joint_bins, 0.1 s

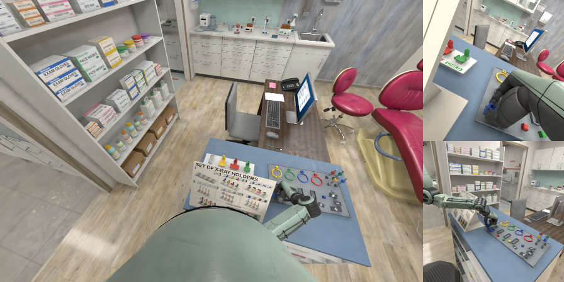R joints 60 12 80 33 -75 -45, 443 -374 51, 4 20 -98, 96 -27 -2, 4, tips 20 37 148, 22 68 150, 8 53 88, -13 48 79. Torso joints 818. Base. Camera 107 2 944, 64 2 -77, 3 -100 0

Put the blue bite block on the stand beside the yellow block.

128 128 132 127 125 130 0 128 129 128 128 128 128 127 128 127 128 128 128 128 128 128 128
